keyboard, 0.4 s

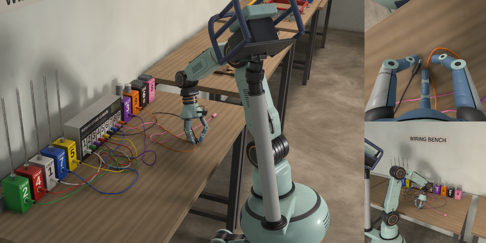R 83 981 1809, 16 93 -34, -98 12 -14, 30, tips 0 -23 147, 20 12 146, -20 12 147. Base. Camera 1005, 1 45 90, 100 -3 0

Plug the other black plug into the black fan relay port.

> d1 r2 w23
